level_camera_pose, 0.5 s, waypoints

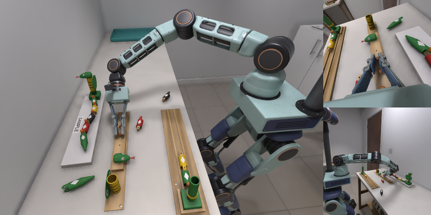R -183 536 508, 8 64 -76, -100 0 -10, 12. Base. Camera 589, -1 63 77, 100 1 0
R454634377508564424400500490012 B500500500

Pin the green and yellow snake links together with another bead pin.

R454629377508564424400500490008
